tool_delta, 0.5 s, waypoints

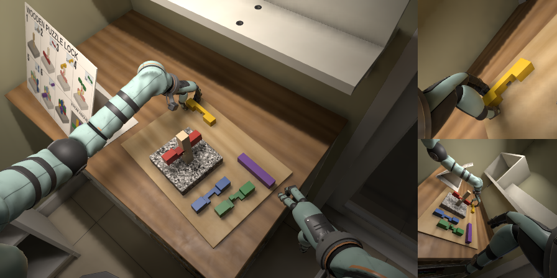R 120 556 177, -8 95 29, -26 -30 92, 81, tips 13 -10 103, 18 89 104, 3 90 105. L -105 741 622, 0 100 0, -74 0 -67, 29, tips 13 -18 105, 18 -60 105, 3 -60 105. Base. Camera 1507, -5 84 55, 100 6 0

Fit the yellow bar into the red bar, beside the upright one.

R500499500t500500500i500500500m500500500 L500500500499500499491t500498500i500505501m500505500 B500500500
